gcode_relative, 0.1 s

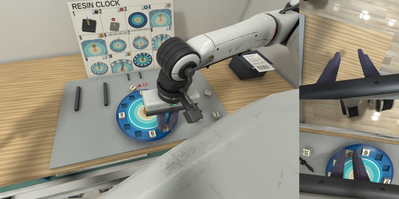R 291 -196 49, 0 0 -100, 34 94 0, 19. L 505 316 127, 1 0 -100, -5 100 0, 50. Base. Head -32 52. Camera 133 -40 468, 52 -33 -79, -53 -85 0

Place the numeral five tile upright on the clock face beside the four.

T1 G91 G1 X0.0 Y0.0 Z0.0 A0.0 B0.0 C0.0 S33.9
